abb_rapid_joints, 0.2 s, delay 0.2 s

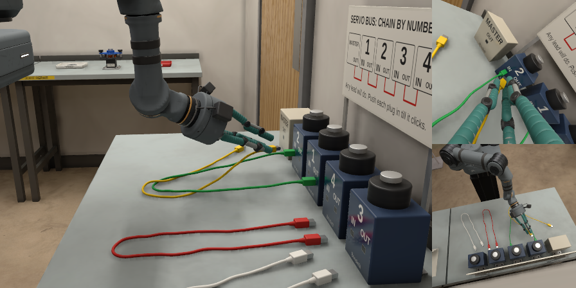R joints 38 -97 85 92 58 -70 107, 607 287 880, 83 32 -46, 43 16 89, 19. Torso joints 875. Base. Camera 446 -684 1195, 5 95 -31, 100 -5 -1
MoveAbsJ [38.3,-96.8,84.6,91.7,58.0,-70.5,107.3], vmax, fine, tool0;
g_MoveTo 19.0;
Set_torso [874.7];
Set_base [0.0,0.0,0.0];

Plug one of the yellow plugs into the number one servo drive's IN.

MoveAbsJ [41.2,-100.2,84.3,94.2,75.5,-73.1,109.2], vmax, fine, tool0;
g_MoveTo 0.1;
Set_base [0.0,-0.1,0.0];
